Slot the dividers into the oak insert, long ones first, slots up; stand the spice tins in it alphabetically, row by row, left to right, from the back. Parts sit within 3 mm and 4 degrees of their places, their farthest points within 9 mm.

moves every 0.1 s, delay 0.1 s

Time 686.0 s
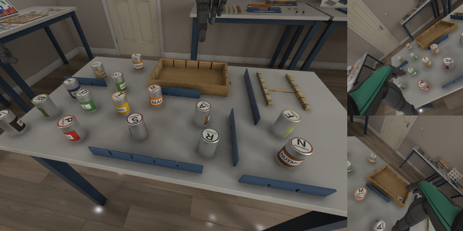C546 R517534357499600499512501599096t515488623i521606624m504606625r487607622l472604602e579521288 L416537314500600499489499401096t515512623i521394624m504394625r487393622l472396602e372542239 E507534

hold
R500495499e501491497 L500496499
R499488498e502477492 L499489498e501497505
R499482498501500500500e502468489 L499484498501500500500e503497511
R500486499e501472490 L500485499e504501515
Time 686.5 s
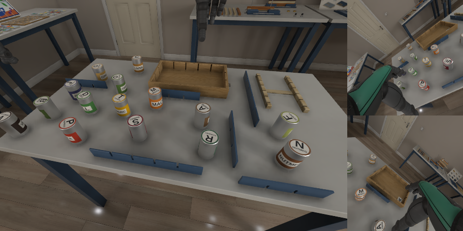C545 R517534358500600500512500599096t515488623i521606624m504606625r487607622l472604602e579516287 L415536315500600500489500401096t515512623i521394624m504394625r487393622l472396602e373545243 E507534

R500493501500500500500e501481493 L501492501500500500500e505505516
R501503502 L501501502e503508510
Le501502503
hold
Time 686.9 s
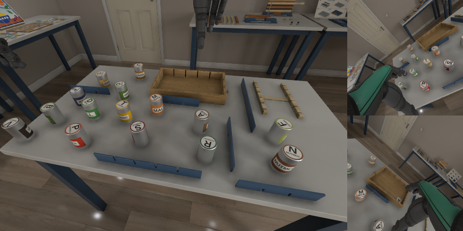C544 R517536360500600500512501599096t515488623i521606624m504606625r487607622l472604602e579515287 L416539317500600499489499401096t515512623i521394624m504394625r487393622l472396602e374550248 E507534

hold
hold
B504500497
B512499491
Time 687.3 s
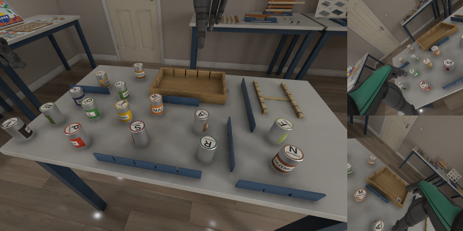C544 R517535360500600500512500599096t515488623i521606624m504606625r487607622l472604602e580515288 L416538317500600500489500401096t515512623i521394624m504394625r487393622l472396602e374550249 E507534

B522499484
B527499479
B528499479
B523498482
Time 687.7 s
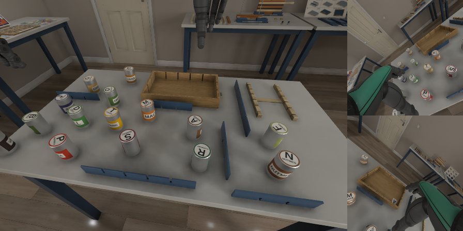C544 R517536360499600499512501599096t515488623i521606624m504606625r487607622l472604602e579515286 L416538317500600499489499401096t515512623i521394624m504394625r487393622l472396602e374550247 E507534

B515499489
hold
hold
hold
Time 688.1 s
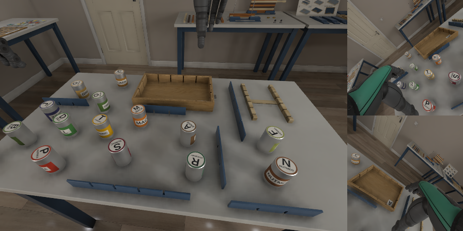C544 R517536360499600500512500599096t515488623i521606624m504606625r487607622l472604602e579515287 L416538317500600499489499401096t515512623i521394624m504394625r487393622l472396602e374550248 E507534

hold
hold
hold
hold
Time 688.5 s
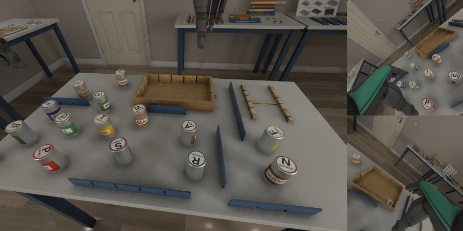C544 R517536360499600500512500599096t515488623i521606624m504606625r487607622l472604602e579515287 L416538317500600499489499401096t515512623i521394624m504394625r487393622l472396602e374550248 E507534

hold
hold
hold
hold
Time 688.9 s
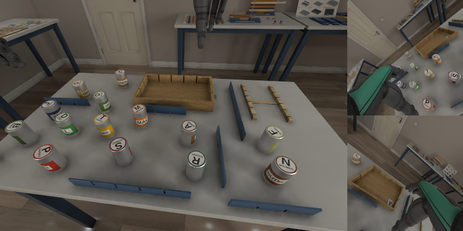C544 R517536360499600500512500599096t515488623i521606624m504606625r487607622l472604602e580515287 L416538317500600500489500401096t515512623i521394624m504394625r487393622l472396602e374550248 E507534

hold
Li501500500m501500500r500516501l500505502
Li502500500r500543492l502529507
Li502500500m502500500r502562465l506558491
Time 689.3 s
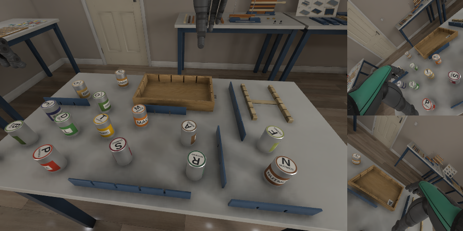C544 R517536360499600500512500599096t515488623i521606624m504606625r487607622l472604602e580515287 L416538317500600500489500401096t515512623i522395624m505394625r487413622l472406606e374550248 E507534

Lr503547448l507558463
Ll505532455
Ll501507470
Ll500499487
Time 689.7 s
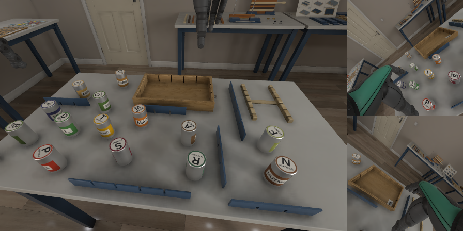C544 R517536360499600500512500599096t515488623i521606624m504606625r487607622l472604602e579515287 L416538317500600500489500401096t515512623i523394624m506394625r490460571l479462565e374550248 E507534

Lr500500496
hold
Ri501500500m501500500r500484501l500495502
Ri502500500r500456492l502471507
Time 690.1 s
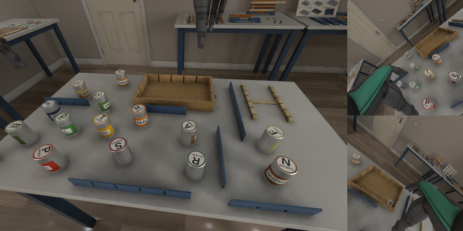C544 R517536360499600500512500599096t515488623i521606624m504606625r487603622l472603603e579515287 L416538317500600500489500401096t515512623i523394624m506394625r490460567l479461560e374550248 E507534

Ri502500500m502500500r502438465l506442491
Rr503453448l507442463
Rr502479458l505468455
Rl501493467
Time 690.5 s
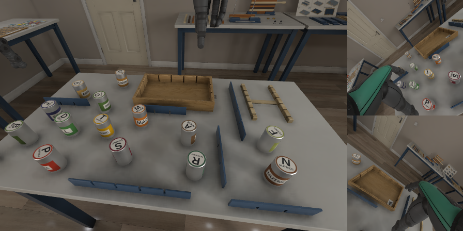C544 R517536360499600500512500599096t515488623i523606624m506606625r490540574l479538573e579515287 L416538317500600500489500401096t515512623i523394624m506394625r490460567l479461560e374550248 E507534

Rl500500490
Rt500501500i500495501m500498500r500501496l500501495 Lt500498500i500505501m500502500
R503503501500503500500t500507501i500490501m500493500 Lt500493501i500510501m500507500
R507508502500506501500t500511501i501486501m500488500 Lt500488501i501514501m500512500
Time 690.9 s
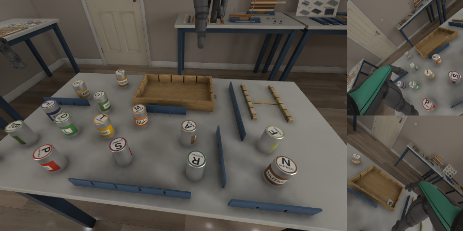C544 R517536361500600500514500599096t515490623i523600625m506604625r490540567l478539560e580515287 L416538317500600500489500401096t515509623i523400625m506396625r490460567l479461560e374550248 E507534

R512515503500511502500t500514501i501488500m500488500 Lt500486501i501512500m500512500
R516521504501516503500t500512500i500489500m500488500 Lt500488500i500511500m500512500
R519524505501519503500t500512500i500489500m500488500 Lt500488500i500511500m500512500
R520526505501519503500t500513500i500488500m500488500 Lt500487500i500512500m500512500
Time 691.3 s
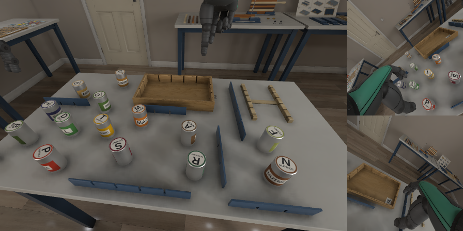C544 R523544362496600501535500594065t515506624i524584626m506588625r490540566l478539559e583519287 L416538317500600500489500401064t515493624i524416626m506412625r490460567l479461560e374550248 E507534

R520526506501520502500t500513500i500489500m500488500 Lt500487500i500511500m500512500
R519525506502520502500t500511500i500488500m500488500 Lt500489500i500512500m500512500
R519525505502520502500t500510500i500487500m500488500 Lt500491500i500513500m500512500
R520526505502519502500t500509500i500494500m500488500 Lt500491500i500506500m500512500
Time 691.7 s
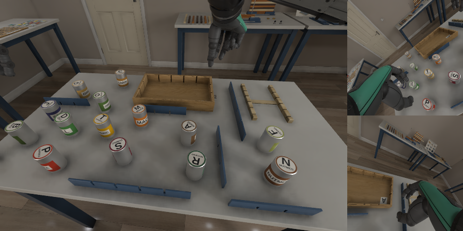C544 R532555365493600505560500580035t515521624i524569626m506572625r490540566l478539559e585523287 L416538317500600500489500401035t515479624i524431626m506428625r490460567l479461560e374550248 E507534

R520526505502519502500t500510500i500494500m500495500 Lt500490500i500506500m500505500
R520525505502520502500t500503500m500495500 Lt500496500m500505500
R519526505502520502500t500504500m500497500 Lt500496500m500503500
R519526505503519502500t500504499i499496499m500497499 Lt500496499i499504499m500504499r500499499l500500499
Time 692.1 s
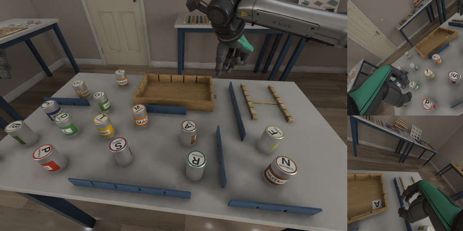C544 R540567367492599510581500559021t515528625i524563626m506564626r490540566l478539559e585528288 L416538317500600500489500401020t515471625i524437626m506436626r490460567l479461560e374550248 E507534

R519526505503519502500t500501500i500500499m500499500 Lt500499500i500500499m500501500
R519525505503520501500t500501500 Lt500499500
R519526505503520501500i500502500 Li500498500
R519526505503519501500
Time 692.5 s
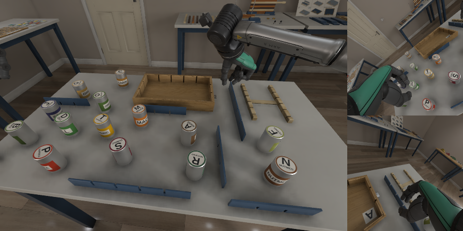C544 R549578370494598517594500533018t515530624i524563625m506563625r490540566l478539559e584533289 L416538317500600500489500401017t515469624i524437625m506437625r490459566l479461559e374550248 E507534

R519526505502519501500
R519526505502520500500
R518525505503519500500
R518524504503518500500
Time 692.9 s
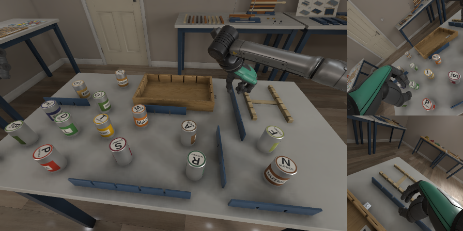C544 R557589372499598522600500505018t515530624i523563625m506563626r490540566l478539559e581539290 L416538317500600500489500401017t515469624i523437625m506437625r490459566l479461559e374550248 E507534

R514520503503515500500
R511514503502511499500
R506508502501506499500
hold
